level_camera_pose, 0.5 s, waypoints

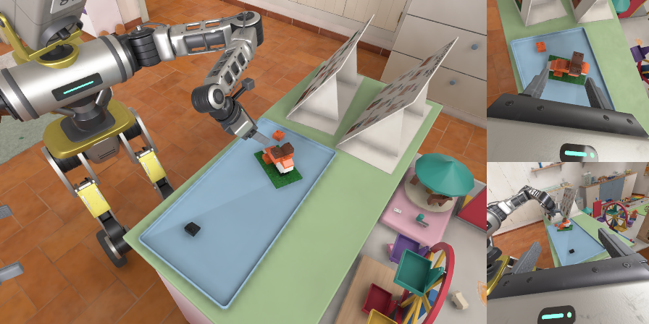R -370 432 209, 81 17 56, 57 -3 -82, 110. L 40 591 613, 59 76 26, 42 -1 -91, 70. Base. Camera 774, 0 76 65, 100 0 0
R407608302581517556557497418110 L510648403559576526542499409070 B500500500

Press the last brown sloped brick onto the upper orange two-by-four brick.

L495636404559576527542500409070
